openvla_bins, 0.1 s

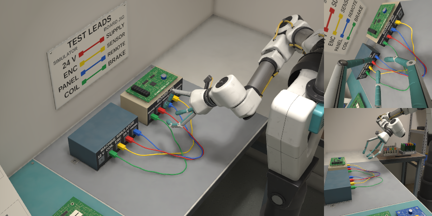R 31 18 1834, -58 24 78, 56 81 17, 45, tips 0 -29 200, 25 15 199, -25 15 199. Base. Camera 1407, 1 -75 -66

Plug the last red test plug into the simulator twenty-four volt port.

done
